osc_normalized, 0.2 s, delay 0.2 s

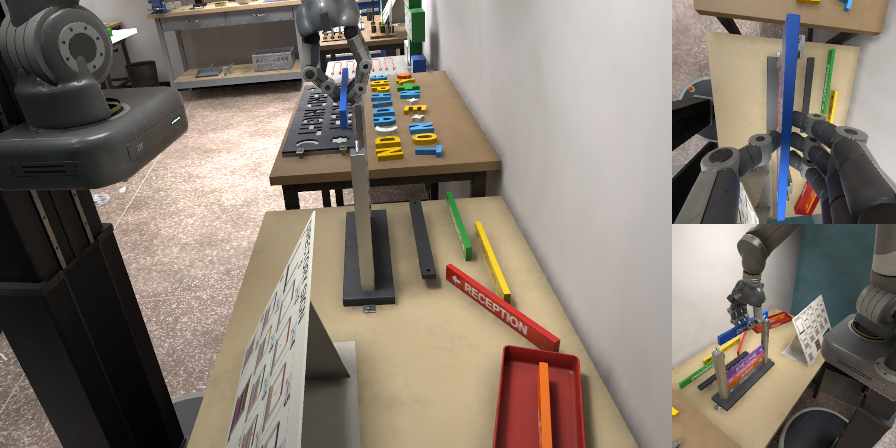R 432 259 369, 12 6 -99, 98 12 13, 6, tips 0 -15 175, 30 14 178, 0 14 177, -30 14 177. Base. Camera 607 -716 623, -19 86 -48, 98 17 -9

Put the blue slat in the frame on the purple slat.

[0.008, -0.002, -0.044, 0.000, 0.000, 0.000, 1.00, 0.000, 0.000, 0.000, 0.000, 0.000, 0.000, 0.000, 0.000, 0.000, 0.000, 0.000, 0.000, 0.000, 0.000, 0.000]
